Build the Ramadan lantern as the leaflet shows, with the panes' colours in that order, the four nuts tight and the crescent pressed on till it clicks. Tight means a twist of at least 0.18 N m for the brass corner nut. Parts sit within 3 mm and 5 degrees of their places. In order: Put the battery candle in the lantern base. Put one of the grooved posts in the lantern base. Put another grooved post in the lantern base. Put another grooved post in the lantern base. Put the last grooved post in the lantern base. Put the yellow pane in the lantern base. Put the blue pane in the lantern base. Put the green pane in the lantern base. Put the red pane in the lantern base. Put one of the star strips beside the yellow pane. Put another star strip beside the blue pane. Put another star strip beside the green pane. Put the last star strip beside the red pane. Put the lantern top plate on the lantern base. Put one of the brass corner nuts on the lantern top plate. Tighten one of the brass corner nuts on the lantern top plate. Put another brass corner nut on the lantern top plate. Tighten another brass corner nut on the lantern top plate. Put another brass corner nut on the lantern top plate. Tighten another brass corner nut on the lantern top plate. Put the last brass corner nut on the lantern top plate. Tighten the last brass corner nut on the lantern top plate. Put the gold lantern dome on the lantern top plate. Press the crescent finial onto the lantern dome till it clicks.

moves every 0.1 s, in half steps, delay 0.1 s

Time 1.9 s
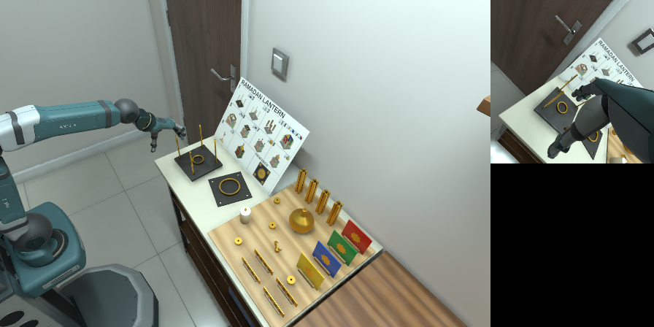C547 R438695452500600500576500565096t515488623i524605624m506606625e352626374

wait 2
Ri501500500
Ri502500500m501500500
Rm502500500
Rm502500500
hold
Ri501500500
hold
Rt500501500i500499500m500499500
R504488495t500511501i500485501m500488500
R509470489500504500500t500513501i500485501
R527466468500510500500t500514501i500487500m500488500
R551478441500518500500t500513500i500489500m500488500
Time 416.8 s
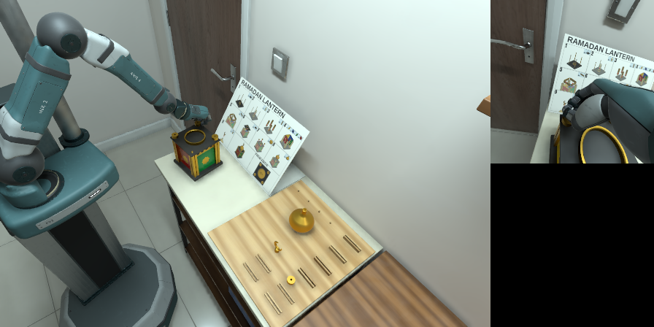C547 R464697485490591540596499526000t527550616i523558624m505558624e403580416

R492504493499500502500
Rt495505498i499490496m500486494
Rt494498501i499495498m501492496
Rt491484506i500504500m501503499
Rt490475507i501511501m501510500
Rt489471508m501511501
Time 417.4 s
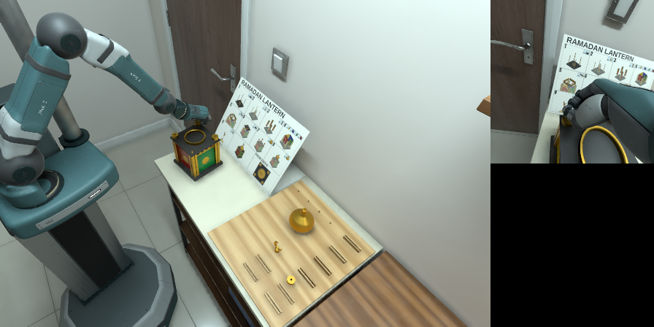C547 R464696485490591540597499526000t527551617i523559624m506559625e403580416

Rt486468508i501507501m501509501
Rt485468506m500504500
Rt483470504m500501500
Rt482470502m500499500
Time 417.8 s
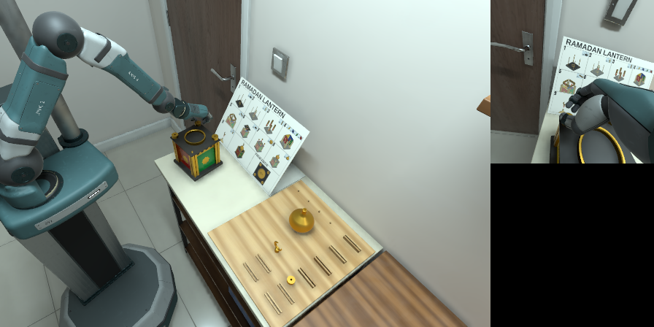C547 R464695485490591541597499526018t523536621i524569625m507570625e403579415

R501508498t491487500
Rt501503500
Rt503509500
R501500498t505507500i500499500m500499500
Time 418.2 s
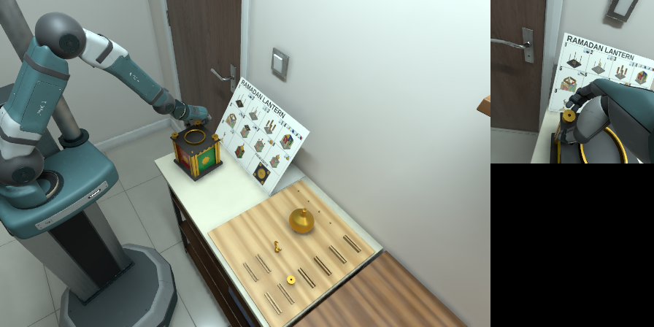C547 R463697484489591540597500526042t510512624i524569625m507570625e403580416

R501496498t504516498i499493499m499493498
R501494498t504525494i498487497m499488496
R501490498t503523494m499488496
R500484500t500496501i501507501m500504501
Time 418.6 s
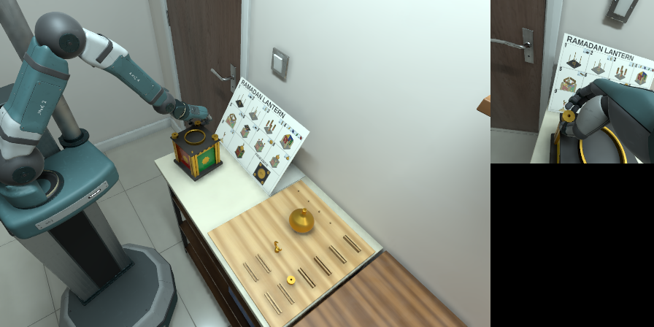C547 R463696484489591539597500526021t515528623i523563624m506565624e403580416

R500480500t501494502i501508501m501508502
R500478500t501493502i501509501m501509502
R500484500t500497501i500503501m500503501
R500488500m500499500
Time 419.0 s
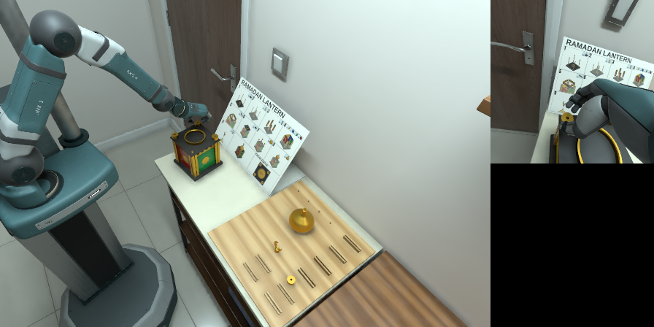C547 R463693484490591540597500526031t515524624i524570625m506570625e402578414

Rt500501500i500499500
hold
hold
R503476497t500498500i500502500m500502500
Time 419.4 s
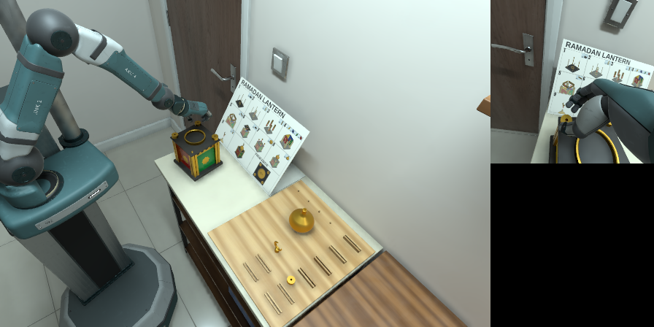C547 R463692484490591540597500526031t515524625i524570626m506569625e401577414

R508456491500502500500
R530450471498506499500m500502500
R554462449496510499500
R574488432493512499500
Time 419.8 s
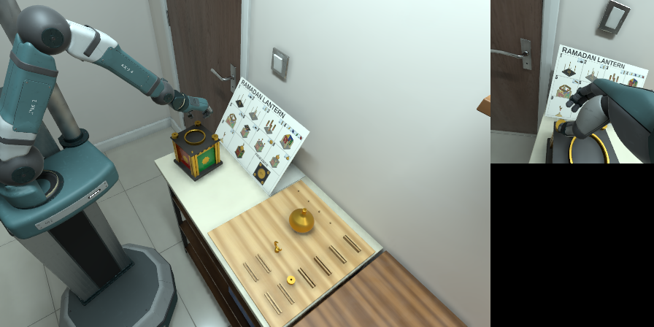C547 R465685482491591539597499524035t515522625i524571626m506571625e399574410

R582510423493514499500
R583522419493514496500
R583524419494514498500
R585522417494514498500
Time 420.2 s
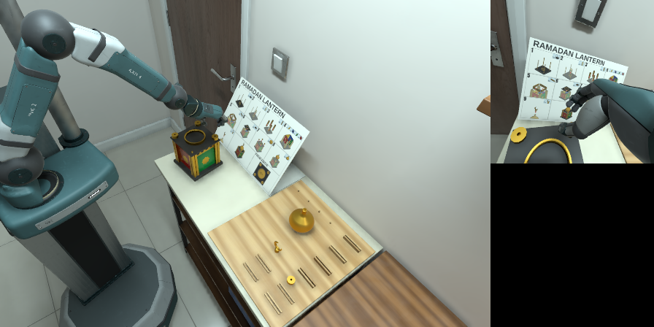C547 R481685467495593536599499515035t515522625i524572626m506572625e404575406

R585524414493514499500
R581522412493514499500
R577522408493512499500
R574522405493512499500
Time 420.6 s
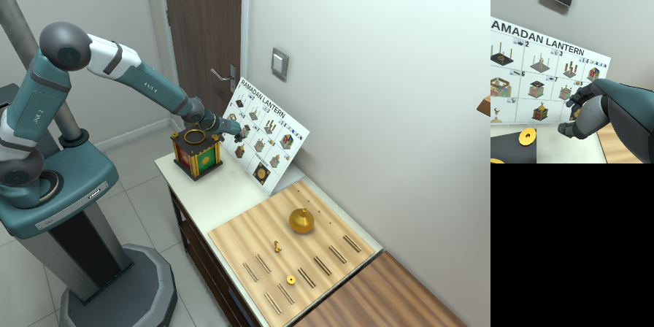C547 R498690451499595532600499505035t515522625i524572626m506572625e413580402

R571522403493512499500
R565524400493512499500
R561524396493512499500
R556522392493514499500
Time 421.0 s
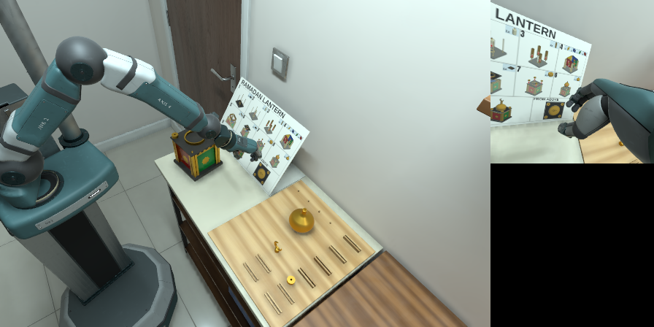C547 R512695432501596526600499497035t515522625i524572626m506572625e421585396

R552520391493514499500
R547522390494512500500
R544522390494512500500
R543520389494512500500
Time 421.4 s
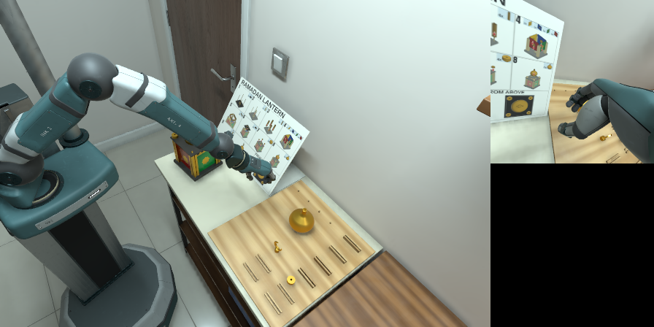C547 R523699410503598522599499488035t515522625i524572626m506572625e428590388

R541522388494512500500
R540522386493512502500
R540522389493510502500
R539522391494510500500
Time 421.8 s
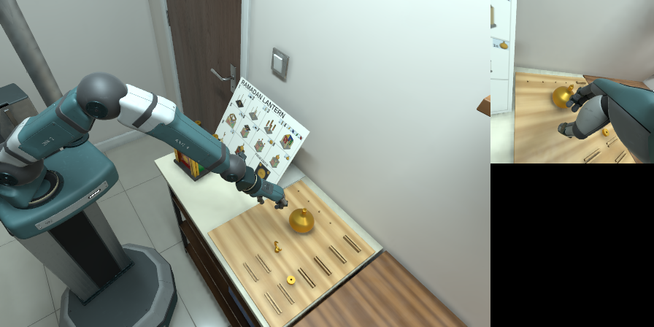C547 R532704389504598518598500479035t515522625i524572626m506572625e433596380

R535524401494510500500
R525532432
R513538464
R503528487
